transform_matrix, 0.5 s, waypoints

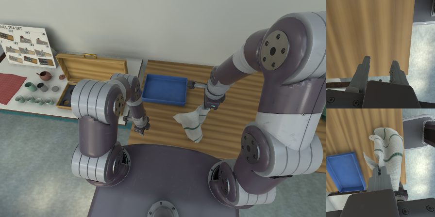R 362 -128 412, 6 1 -100, -100 0 -6, 3. L 326 175 96, 1 0 -100, -97 25 -1, 40. Base. Head 8 62. Camera 6 9 1020, 46 7 -88, 14 -99 0
right matrix: 0.004 -0.998 0.065 0.362 -1.000 -0.004 0.009 -0.128 -0.009 -0.065 -0.998 0.412; gripper: 0.003
left matrix: -0.253 -0.967 0.009 0.326 -0.967 0.253 0.000 0.175 -0.003 -0.009 -1.000 0.096; gripper: 0.040
base: 0.000 0.000 0.000
head: 0.141 1.082

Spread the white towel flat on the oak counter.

right matrix: 0.005 -0.995 0.095 0.370 -1.000 -0.004 0.014 -0.132 -0.014 -0.096 -0.995 0.453; gripper: 0.000
left matrix: -0.253 -0.967 0.009 0.326 -0.967 0.253 0.002 0.175 -0.004 -0.009 -1.000 0.097
